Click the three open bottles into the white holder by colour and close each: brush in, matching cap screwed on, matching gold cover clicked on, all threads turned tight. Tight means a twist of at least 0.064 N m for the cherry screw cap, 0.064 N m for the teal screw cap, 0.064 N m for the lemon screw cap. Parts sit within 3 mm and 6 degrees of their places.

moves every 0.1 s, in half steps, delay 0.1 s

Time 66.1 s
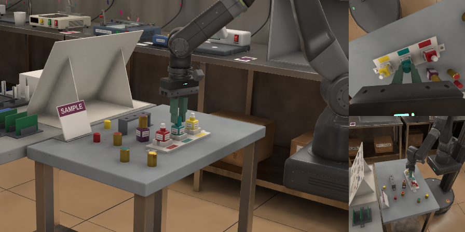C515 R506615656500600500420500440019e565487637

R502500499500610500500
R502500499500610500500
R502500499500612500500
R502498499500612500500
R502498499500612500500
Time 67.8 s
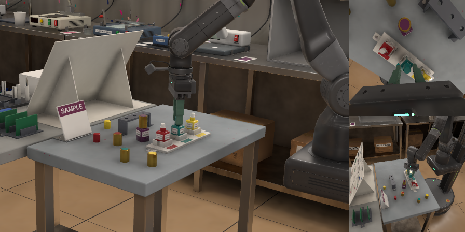C515 R506614656500600500481500598031e565487637

R496458500500396500500
R489458498500396500500
R475464496500396500500
R462474495500396500500
R455484493500394500500
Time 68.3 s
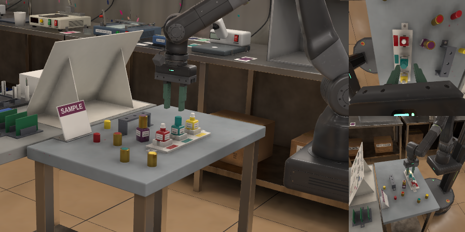C515 R501604656500600500408500540036e569485636

R453488494500394500500
R451490495500396500500
R451492495500396500500
R452494492500394500500
R452498492500394500500
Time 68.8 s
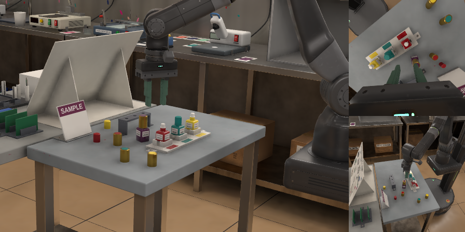C515 R488602654500600500416500446036e562489636

R453500494500396500500
R451500495498396501500
R451502495498396501500
R453504494501396502500
R453504494501394502500
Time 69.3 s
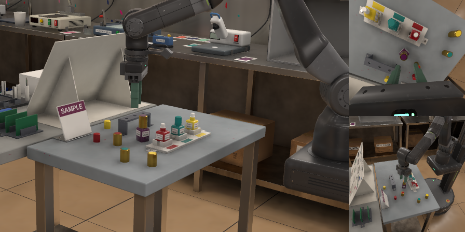C515 R474602652501600500499500400036e552496635

R453506494500394500500
R454510496500396500500
R453512494499396503500
R455514493499394503500
R457516494500394500500
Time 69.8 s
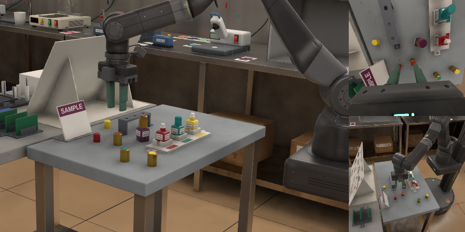C515 R460605650500600500583500444036e543504634

R460522496500396500500
R462526495501396502500
R466532495501396502500
R473536497500396500500
R483534500498394501500
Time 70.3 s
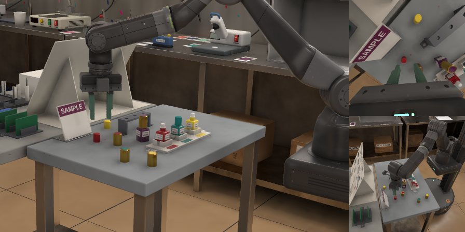C515 R450613648500600500593500537036e533514633

R494526500499402503500
R500512500501440502500
R502502499500478500500
R503498501
hold
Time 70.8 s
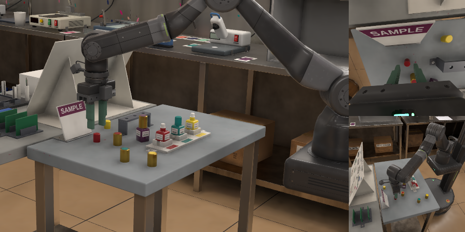C515 R448618648500600500557500582036e530519633

hold
hold
hold
R504496499
hold
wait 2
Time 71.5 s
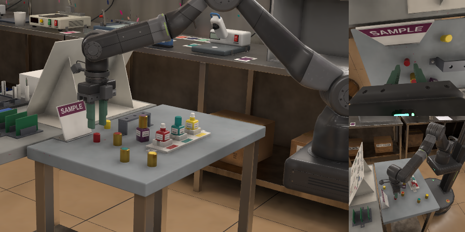C515 R448618648500600500558500582036e530518633

R503520501
R501540502
R501542502
R503528501501500502478
R504514500
R502504499
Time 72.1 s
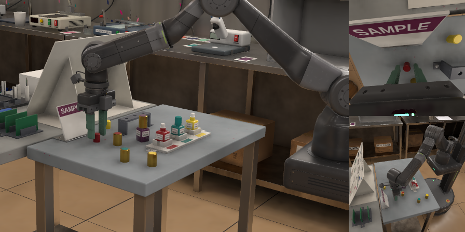C515 R448626648500600500558500582036e528522633

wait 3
R503500501500500500494
hold
hold
R508470499500490500500
R518438498500482500500
R540416494500480500500
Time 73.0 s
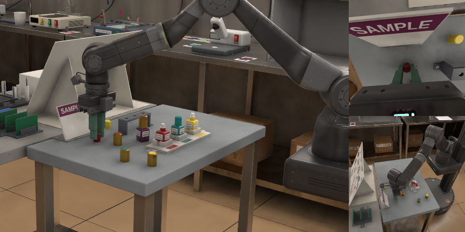C515 R448625648500600500555500583019e528521633

R561418492500478500500
R581432487500478500500
R593448485499480498500
R601462484499480498500
R605474483500478500500
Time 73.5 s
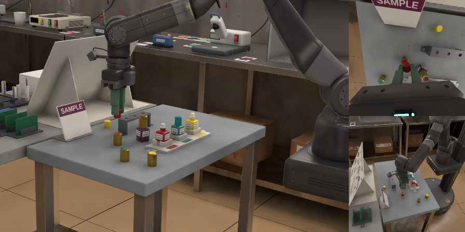C515 R465606645500600500538500592019e545502632

R606488482500478500500
R603500485499478498500
R583512489499480498500
R559520491500480500500
R530516495
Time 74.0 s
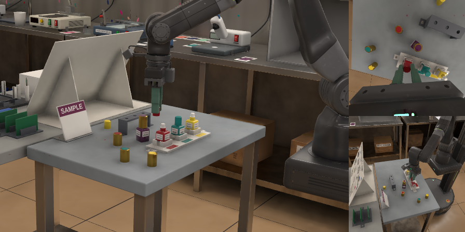C515 R492604642500600500519500598019e564488630

R510504498500496500500
hold
hold
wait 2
R501500502
hold
